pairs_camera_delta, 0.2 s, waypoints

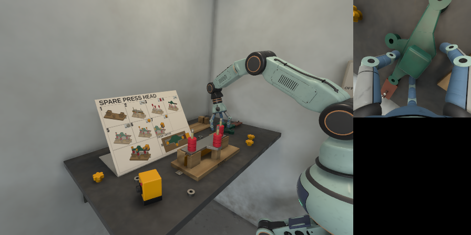R 294 56 1094, 22 98 1, -65 13 75, 92, tips 0 -38 147, 61 35 147, -46 27 147. Base. Camera 391, 1 -96 -29

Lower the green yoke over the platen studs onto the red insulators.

position x=+0 y=+1 z=+0 rotation rx=+0.0 ry=-0.5 rz=-0.3 grip=-12 thumb thumb_x=+0 thumb_y=+6 thumb_z=+0 index index_x=-5 index_y=-3 index_z=+0 middle middle_x=+5 middle_y=-3 middle_z=+0 | base forward=+0 left=+0 turn_left=+0.0
